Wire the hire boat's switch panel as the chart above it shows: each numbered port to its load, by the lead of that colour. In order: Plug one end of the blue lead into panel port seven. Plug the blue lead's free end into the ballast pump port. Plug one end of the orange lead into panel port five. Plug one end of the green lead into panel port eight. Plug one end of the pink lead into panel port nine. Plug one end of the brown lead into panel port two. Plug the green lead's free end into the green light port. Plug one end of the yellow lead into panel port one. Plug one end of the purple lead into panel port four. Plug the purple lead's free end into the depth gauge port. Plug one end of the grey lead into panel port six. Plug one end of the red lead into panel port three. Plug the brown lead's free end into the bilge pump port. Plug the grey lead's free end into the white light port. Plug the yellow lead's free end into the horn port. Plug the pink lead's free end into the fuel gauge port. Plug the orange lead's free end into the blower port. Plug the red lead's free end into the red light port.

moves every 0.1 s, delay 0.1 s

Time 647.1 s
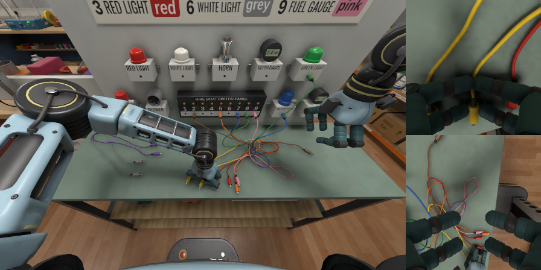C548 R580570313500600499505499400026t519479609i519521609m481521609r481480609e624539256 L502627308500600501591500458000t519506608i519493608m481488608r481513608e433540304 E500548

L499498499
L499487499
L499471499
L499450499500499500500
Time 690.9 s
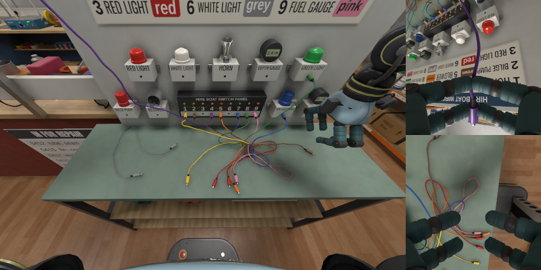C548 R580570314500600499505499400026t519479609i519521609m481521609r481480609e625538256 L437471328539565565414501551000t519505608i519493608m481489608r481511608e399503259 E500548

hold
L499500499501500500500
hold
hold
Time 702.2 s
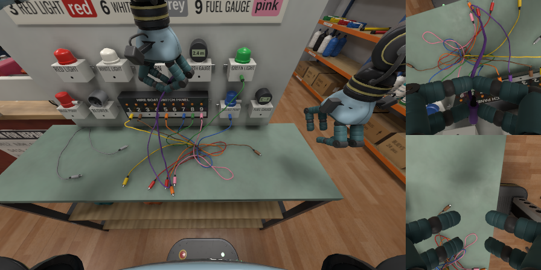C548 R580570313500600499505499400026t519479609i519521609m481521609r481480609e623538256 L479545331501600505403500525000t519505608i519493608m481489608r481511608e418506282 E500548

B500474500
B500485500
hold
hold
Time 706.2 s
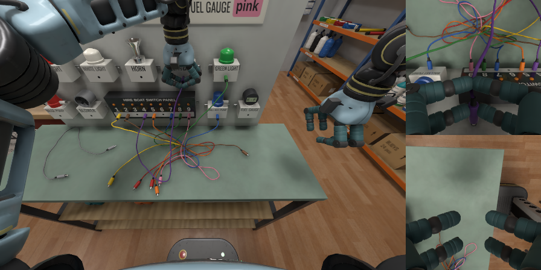C548 R580570314500600499505499400026t519479609i519521609m481521609r481480609e624538256 L484557356500600505400500500000t519505608i519493608m481490607r481511607e437515294 E500548

hold
L498501502499500500500
L498501503
L498501505
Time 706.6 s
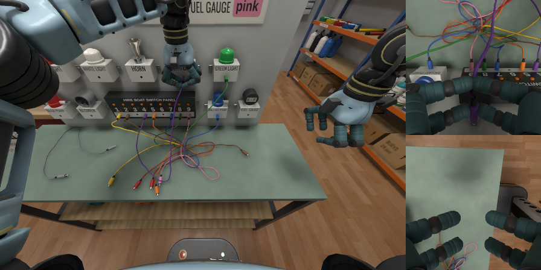C548 R580570314500600499505499400026t519479609i519521609m481521609r481480609e624538257 L484557357500600505400500500000t519505608i519493608m481490607r481511607e437515295 E500548

L499501508
L499501510
L498502512
L498502511
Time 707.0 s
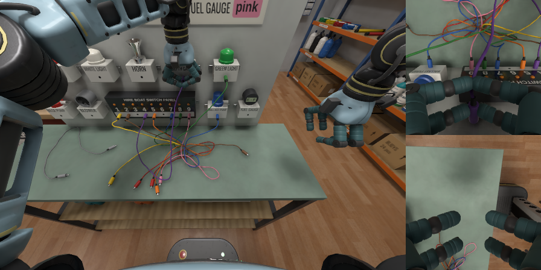C548 R580570314500600500505500400026t519479609i519521609m481521609r481480609e624538258 L484557359500600505400500500000t519505608i519493608m481490607r481511607e439516296 E500548

Lm500516487
L498503505
L498503502
L498502499
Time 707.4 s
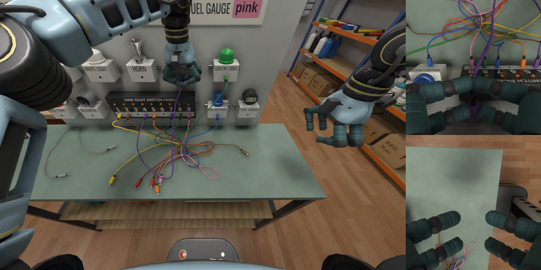C548 R580570314500600500505500400026t519479609i519521609m481521609r481480609e624539258 L484556360500600506400500500000t519505608i519493608m481490607r481511607e440517297 E500548

L499502497
L499501497
hold
hold
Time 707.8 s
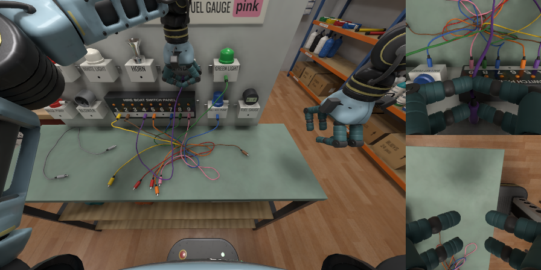C548 R580570314500600499505499400026t519479609i519521609m481521609r481480609e624538257 L484557358500600505400500500000t519505608i519493608m481490607r481511607e438516295 E500548

hold
L499501499t500491492i500514488m500514489r500486489
Lt500501497i500504495m500505495r500494495
L499501500t500512500i500491500m500494500r500505500
Lt500512501i500486502m500490502r500509502
Lt500515502i500485502m500489502r500510502
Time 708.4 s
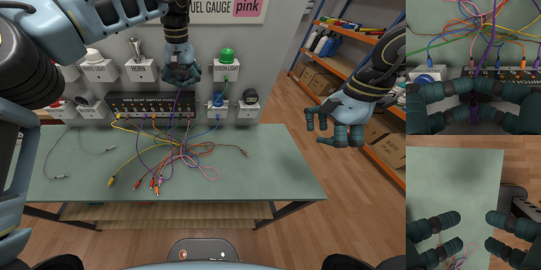C548 R580570313500600499505499400026t519479609i519521609m481521609r481480609e625538256 L484557358500600505400500500000t519506607i519493607m481489607r481512607e438516295 E500548

L499499499t500508501i500491501m500492502
L498494497m500497501r500503501
L497488492i500499500
L494482481499504500500t500499500i500501500r500499500
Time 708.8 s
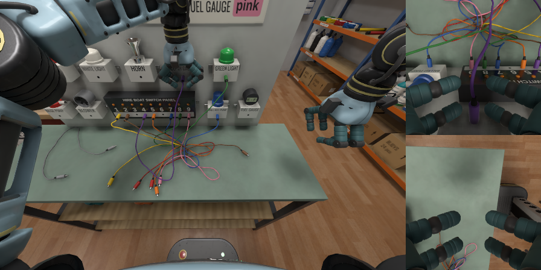C548 R580570313500600499505499400026t519479609i519521609m481521609r481480609e624538256 L484557358500600505400500500026t519521609i519479609m481479609r481521609e438516295 E500548

L490478468498509500500i500501500
L482478453497515500500
L473482442496520500500
L460495444496521500500
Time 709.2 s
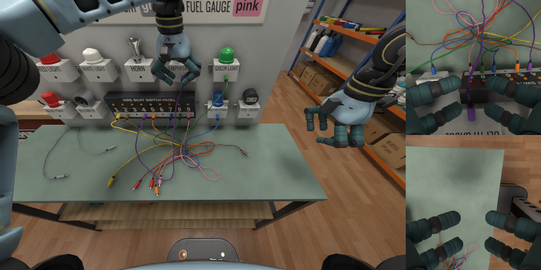C548 R580570313500600499505499400026t519479609i519521609m481521609r481480609e624538256 L481550349500600503400500509025t519520609i519479609m481479609r481521609e431511291 E500548

L448509454496521501500e440503475
L437524468497519501500
L430533478498518501500
L426539485498516500500
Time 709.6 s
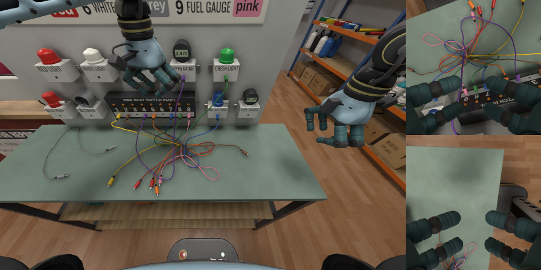C548 R580570313500600499505499400026t519479609i519521609m481521609r481480609e625539256 L466551333500600501405500532025t519520609i519480609m481479609r481521609e410511282 E500548

L425540489498516500500
L424541494498516500500
L424541497499516501500
L425542501500516501500e468533472
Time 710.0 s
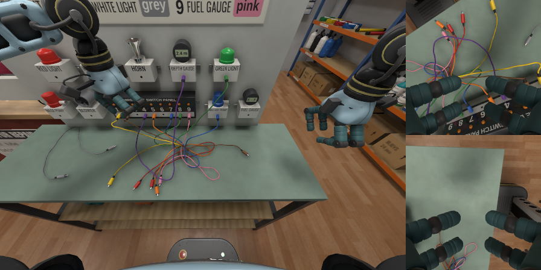C548 R580570313500600499505499400026t519479609i519521609m481521609r481480609e625539256 L442564329501600500413501550025t519520609i519480609m481479609r481521609e391522273 E500548

L426542504500516501500e474531474
L426541510500516501500e482525481
L428541516500516501500
L432543520500514501500
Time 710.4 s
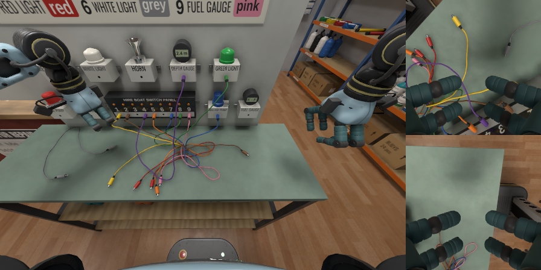C548 R580570313500600499505499400026t519479609i519521609m481521609r481480609e625538256 L420577330502600499422502563025t519520609i519480609m481479609r481521609e382533264 E500548

L439548520500513502500
L455558515501509502500
L472567509501506502500
L487572503
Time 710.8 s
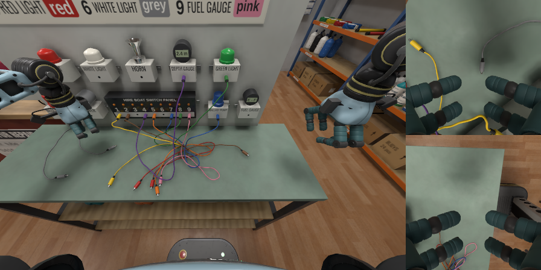C548 R580570314500600499505499400026t519479609i519521609m481521609r481480609e625539256 L398592337502600498434503575025t519520609i519480609m481479609r481521609e380539264 E500548

L495570499
L499556498
L500539498
L500521498
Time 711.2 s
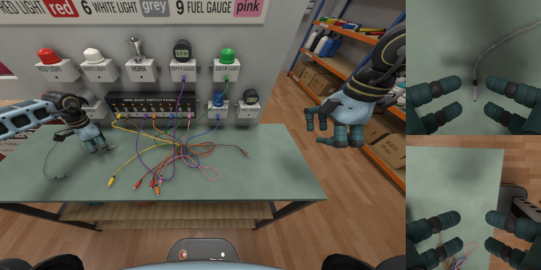C548 R580570313500600499505499400026t519479609i519521609m481521609r481480609e625539256 L393618339500600498437502577025t519520609i519480609m481479609r481521609e380545266 E500548

hold
L500502499
hold
hold
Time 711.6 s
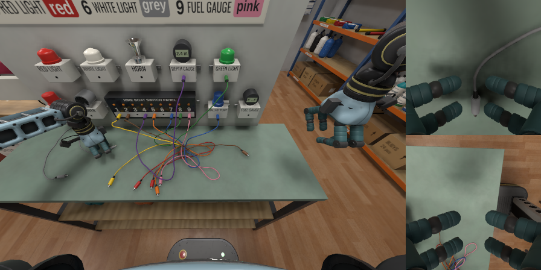C548 R580570313500600499505499400026t519479609i519521609m481521609r481480609e625539256 L393623338500600499437501577025t519520609i519480609m481479609r481521609e381547266 E500548

hold
hold
L501499499
hold
hold
L501500500
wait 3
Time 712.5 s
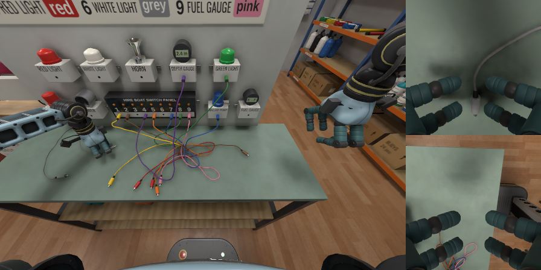C548 R580570313500600499505499400026t519479609i519521609m481521609r481480609e625539256 L393623339500600499437501577025t519520609i519480609m481479609r481521609e381547267 E500548

L500504499501499500500t500495500i500505500m500505500r500495500
L500509500
L500512500502499500500t500495500i500505500m500505500r500495500
L500511501t500495500i500505500m500505500r500495500
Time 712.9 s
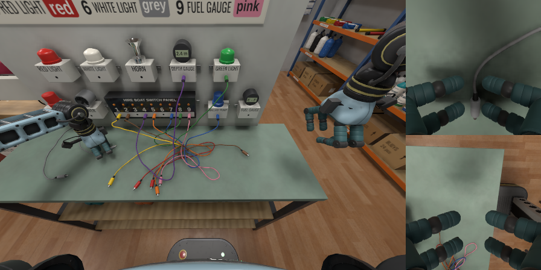C548 R580570313500600499505499400026t519479609i519521609m481521609r481480609e625539256 L393625339500600499436501577017t519516609i519483609m481483609r481517609e381547267 E500548

Lt500495500i500505500m500505500r500495500
L499503500t500495500i500505500m500505500r500495500
Lt500495500i500505500m500502500r500498500
Lt500495500i500505500m500499500r500501500
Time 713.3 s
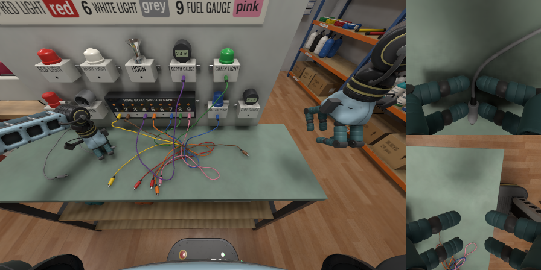C548 R580570314500600499505499400026t519479609i519521609m481521609r481480609e625539256 L393627339500600501436499577007t519511609i519488609m481487609r481513609e381548267 E500548

Lt500495500i500505500
Lt500495500i500504500
Lt500495500i500504500
Lt500500499i500501500m500501500r500499500
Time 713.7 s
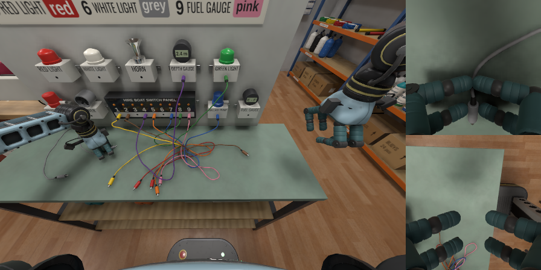C548 R580570314500600499505499400026t519479609i519521609m481521609r481480609e625539256 L393627340500600501436499577000t519506609i519492609m481486609r481513609e381548268 E500548

Lt500497497i500506496m500506497r500494497
Lt500494495i500510493m500511494r500489494
Lt500492493i500513490m500513491r500487491
L500500499t500492494i500512491
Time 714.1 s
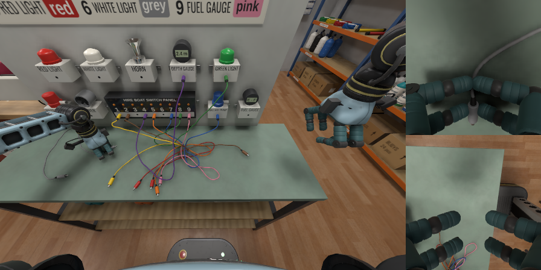C548 R580570314500600499505499400026t519479609i519521609m481521609r481480609e625539256 L393627340500600500436499577000t519506608i519492608m481488608r481512608e381548268 E500548

L500492498m500511492r500489492
L500481498
L500461499
L500443499
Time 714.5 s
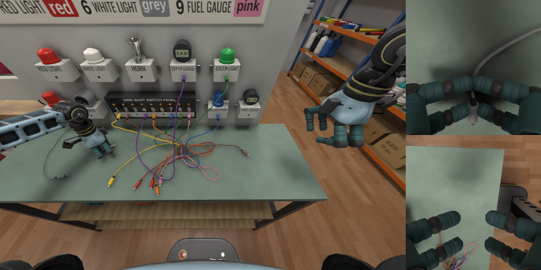C548 R580570313500600499505499400026t519479609i519521609m481521609r481480609e625538256 L393624339500600501436500577000t519506608i519493608m481489608r481511608e381547266 E500548

L500429498500499500500
L503423497
L515427491499495500500
L529435484499490499500
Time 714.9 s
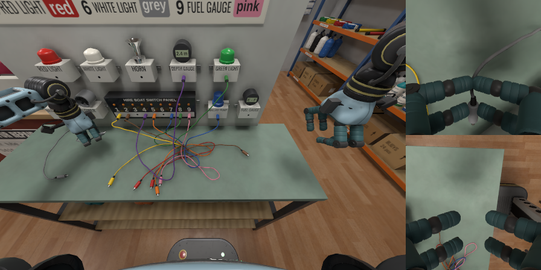C548 R580570313500600499505499400026t519479609i519521609m481521609r481480609e625539256 L393601339500600502435499576000t519505608i519493608m481489608r481511608e379543263 E500548

L547446476499483499500e501484495
L559454473500479499500
L568457476500476499500
L572458483500475499500
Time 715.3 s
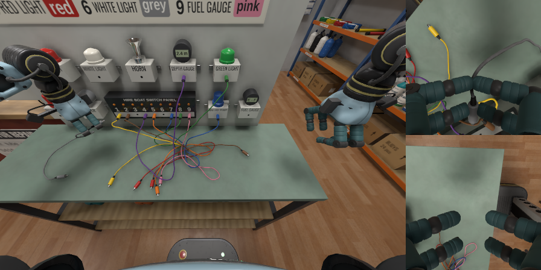C548 R580570313500600499505499400026t519479609i519521609m481521609r481480609e625538256 L406584333500600502424499565000t519505608i519493608m481489608r481511608e379539261 E500548

L574458492499474499500
L575459498499474498500e530464532
L575458507500474498500
L572461514501475498500
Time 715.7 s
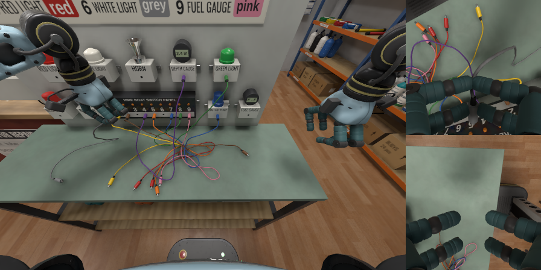C548 R580570314500600499505499400026t519479609i519521609m481521609r481480609e625538256 L433568330500600503407499536000t519505608i519493609m481489608r481511608e385530268 E500548

L565473518501477499500
L554491518501481499500
L536522513501488499500
L518549507
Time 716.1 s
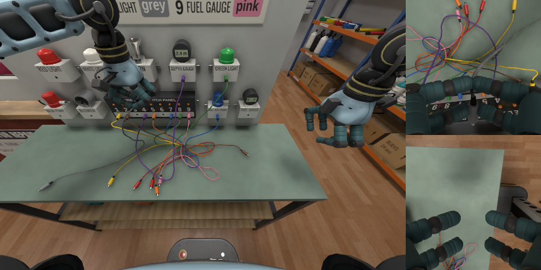C548 R580570313500600499505499400026t519479609i519521609m481521609r481480609e624538256 L454561336499600503401499511000t519505608i519493609m481489608r481511608e399519280 E500548

L506569502500497498500e496520509
L500575501
L500568507501498499500
L500556516501496499500
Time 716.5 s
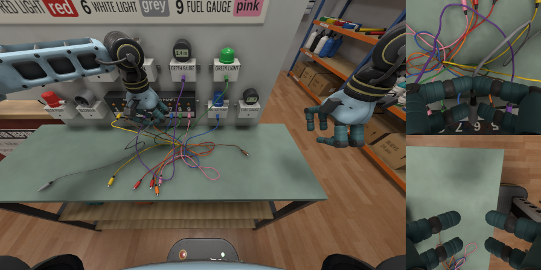C548 R580570313500600499505499400026t519479609i519521609m481521609r481480609e625538256 L457582338500600503400500507000t519505608i519493609m481489608r481511608e401524284 E500548

L501541526501494500500
L501529531501493500500
L500518528501495500500
L500509521501497499500
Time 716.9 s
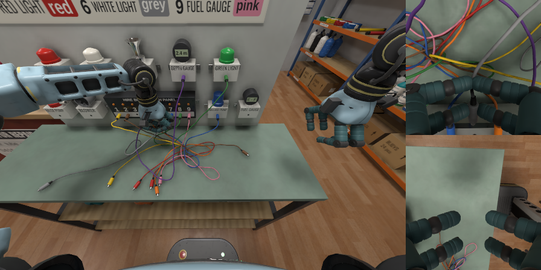C548 R580570313500600499505499400026t519479609i519521609m481521609r481480609e625538256 L458596346500600503400500501000t519505608i519493609m481489608r481511608e404529289 E500548

L499503512
hold
hold
hold
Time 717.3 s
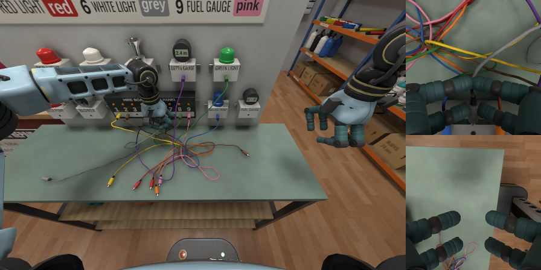C548 R580570313500600499505499400026t519479609i519521609m481521609r481480609e625538256 L458598351500600503400500499000t519505608i519493609m481489608r481511608e407531292 E500548

hold
hold
L499500499
hold
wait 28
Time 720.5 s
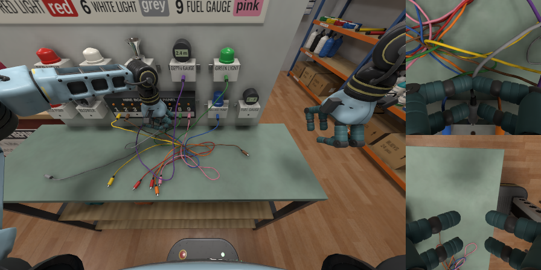C548 R580570313500600499505499400026t519479609i519521609m481521609r481480609e625538256 L457598351500600503400500499000t519505608i519493609m481489608r481511608e407531292 E500548

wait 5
L499500502
L499500505
L499501509499500501500
L499501512
L499501512
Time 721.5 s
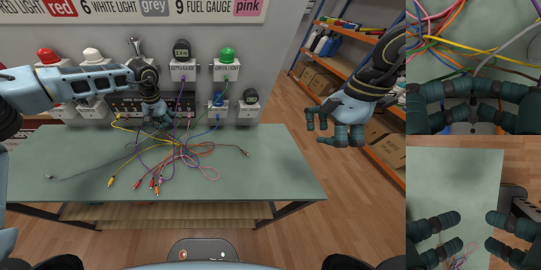C548 R580570313500600499505499400026t519479609i519521609m481521609r481480609e625538256 L457598353500600503400500499000t519505608i519493609m481489608r481511608e408532293 E500548

L499501510
L499500507
L500499504
Lm500509494
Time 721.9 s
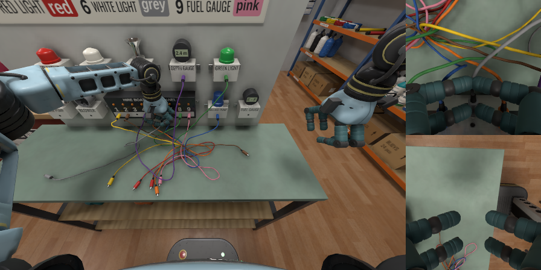C548 R580570313500600499505499400026t519479609i519521609m481521609r481480609e625538256 L457598356499600502400499499000t519505608i519493609m481490607r481509607e411533295 E500548

L499500502
hold
hold
L499500497i500513491r500492495
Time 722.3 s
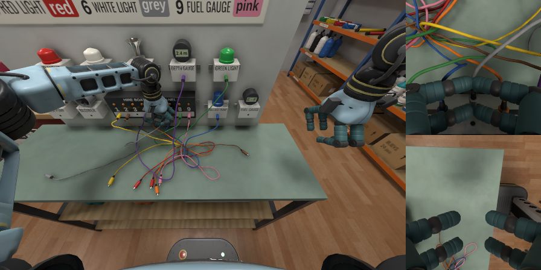C548 R580570314500600499505499400026t519479609i519521609m481521609r481480609e625538257 L457598357499600503400499499000t519505608i519493609m481494605r481506604e411533295 E500548

L500499491i500513490r500495497
L500498485t500492494
L499499483
L499500484
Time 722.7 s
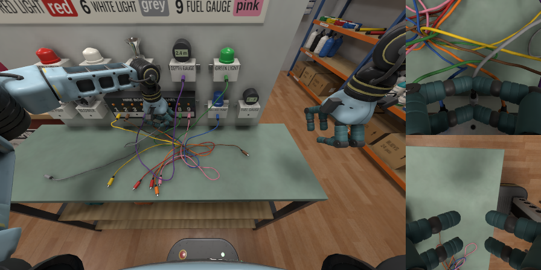C548 R580570313500600499505499400026t519479609i519521609m481521609r481480609e625538256 L457598355499600503400499499000t519505608i519493609m481494605r481506605e410532294 E500548

L499500486
hold
hold
hold
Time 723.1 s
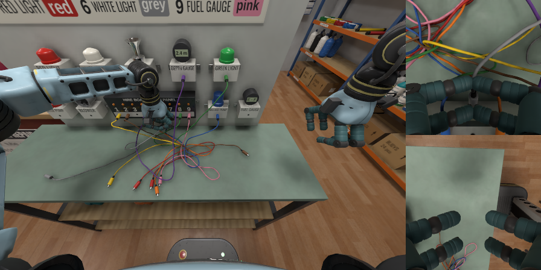C548 R580570313500600499505499400026t519479609i519521609m481521609r481480609e625538256 L457598350499600503400500499000t519505608i519493609m481494605r481506605e407532292 E500548

Lr500494497
hold
hold
hold
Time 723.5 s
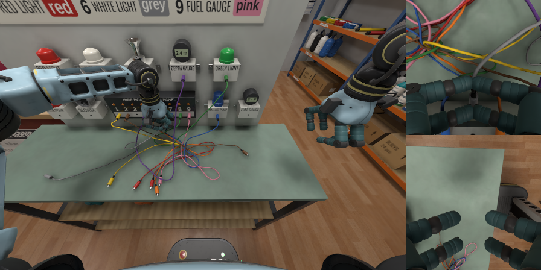C548 R580570313500600499505499400026t519479609i519521609m481521609r481480609e625538256 L457598350499600503400500499000t519505608i519493609m481494605r481505605e407532292 E500548

Lm500506496
L499499496
L499498491
L497494483e492494493
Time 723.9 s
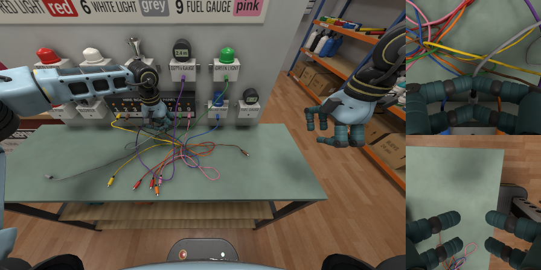C548 R580570313500600499505499400026t519479609i519521609m481521609r481480609e625538256 L457598350499600502400499499000t519505608i519493609m481494605r481505605e407532292 E500548

L493485474499499500500e485490486
L485477467498499499500r500494496e478488479
L476470463497499499500e472490472
L465470465497498499500
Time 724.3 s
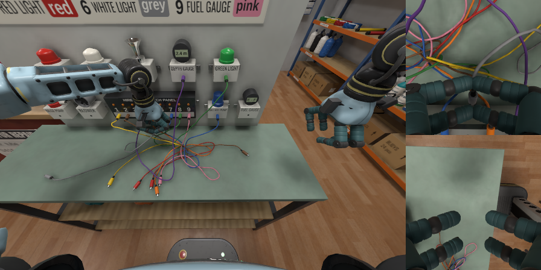C548 R580570313500600499505499400026t519479609i519521609m481521609r481480609e625539256 L454593341500600502400500498000t519505608i519493609m481494605r481505605e402529287 E500548

L451478471498495500500
L440487477498493500500
L433495482499491500500
L430501485499491500500
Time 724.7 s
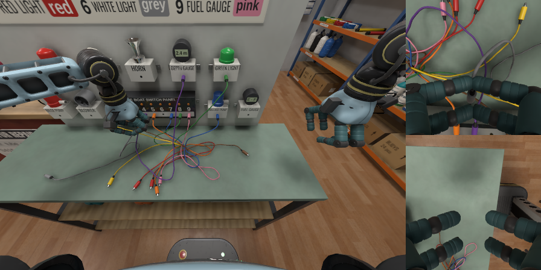C548 R580570313500600499505499400026t519479609i519521609m481521609r481480609e625538256 L438586332501600501400501493000t519505608i519493609m481494606r481505605e390529275 E500548

L432510489499491501500
L434520492499491501500
L437529495499492501500
L438534498499493501500
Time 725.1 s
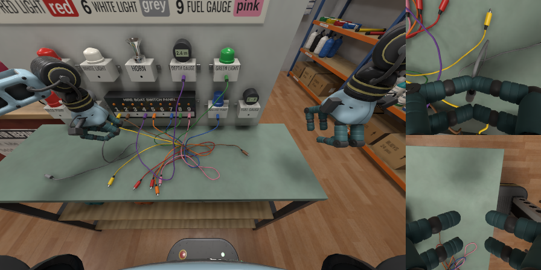C548 R580570314500600499505499400026t519479609i519521609m481521609r481480609e625538256 L418589329501600500401501484000t519505608i519493609m481494606r481505605e380537262 E500548

L439536499500493501500
L443539499500493501500
L452543499
L464546499500497502500
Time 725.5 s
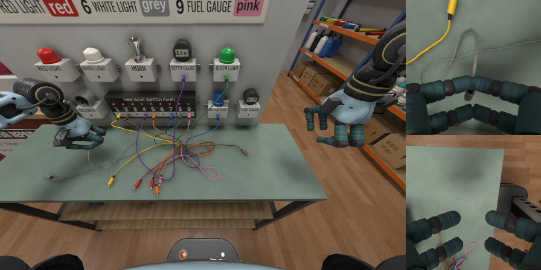C548 R580570314500600499505499400026t519479609i519521609m481521609r481480609e625538256 L396603329502600500403502474000t519505608i519493609m481494606r481505605e376544255 E500548

L476544499
L486539499
L493531499
L497523499
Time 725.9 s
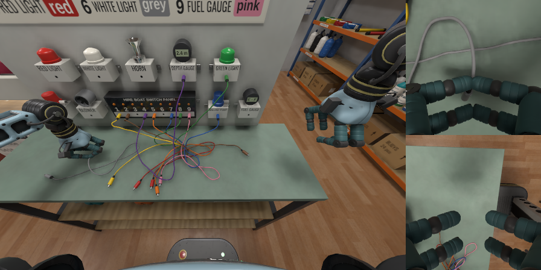C548 R580570314500600499505499400026t519479609i519521609m481521609r481480609e625538256 L388617329500600499404500473000t519505608i519493609m481494606r481505605e376548254 E500548

L499517498
L500511498
L500506499
hold
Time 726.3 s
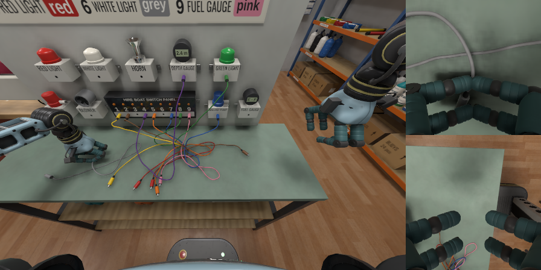C548 R580570314500600499505499400026t519479609i519521609m481521609r481480609e625538256 L387623328500600499404500473000t519505608i519493609m481494606r481505605e376549255 E500548

hold
hold
hold
hold
